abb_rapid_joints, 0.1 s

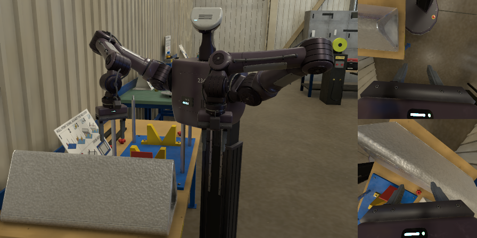R joints 133 43 -122 119 -74 25 94, 421 -181 300, 1 0 -100, 93 -38 1, 70. L joints 148 57 -125 139 -78 32 17, 326 214 325, -2 -1 -100, -51 86 0, 52. Torso joints 724. Base. Camera 1249 769 715, -77 -58 -27, -61 79 2
T_ROB_R: MoveAbsJ [132.5,42.5,-121.8,119.1,-74.2,25.2,93.8], vmax, fine, tool0;
T_ROB_R: g_MoveTo 69.9;
T_ROB_L: MoveAbsJ [148.4,56.7,-124.8,138.7,-78.5,32.5,16.7], vmax, fine, tool0;
T_ROB_L: g_MoveTo 51.8;
Set_torso [724.1];
Set_base [0.0,0.0,0.0];

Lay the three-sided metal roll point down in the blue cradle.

T_ROB_L: MoveAbsJ [143.4,57.6,-125.7,132.3,-74.7,34.3,18.4], vmax, fine, tool0;
Set_base [-0.1,0.0,0.0];
